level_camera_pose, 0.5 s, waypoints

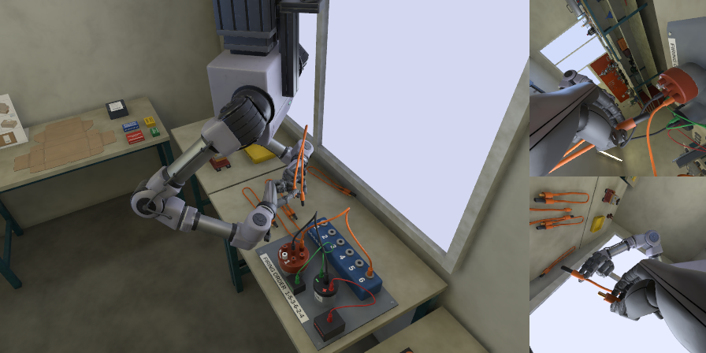R 48 812 896, 87 10 47, -48 0 88, 8, tips 13 41 124, 22 64 125, 5 63 125, -12 43 55, -28 40 51. L 81 902 984, 38 10 -92, 92 0 38, 10, tips 15 -33 124, 22 -59 125, 5 -57 125, -12 -43 56, -28 -40 51. Base. Camera 1983, -4 64 77, 100 6 0
R512703474587510547452500588008t500500500i500500500m500500500r500500500l500500500 L520725496538510408592500538010t500500500i500500500m500500500r500500500l500500500 B500500500

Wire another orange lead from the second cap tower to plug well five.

R512703474587510548452500588000t504524490i499487496m500488495r500499501l500499501 L520726496538509408593500538000t502484495i499509497m500507497r500501501 B524486403
